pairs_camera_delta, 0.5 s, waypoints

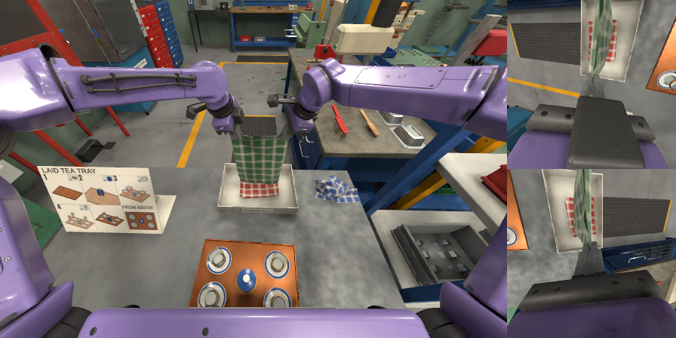R 103 -109 554, -23 36 90, -12 -93 35, 3. L -54 -112 556, 22 37 90, -14 93 -35, 3. Base. Head 0 50. Camera 1542, 0 -64 -77

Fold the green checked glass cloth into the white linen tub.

R: position x=+5 y=-33 z=+84 rotation rx=+8.8 ry=+0.0 rz=-0.1 grip=-2 | L: position x=+4 y=-34 z=+84 rotation rx=+9.1 ry=+0.1 rz=-0.1 grip=-3 | base forward=+0 left=+0 turn_left=+0.0
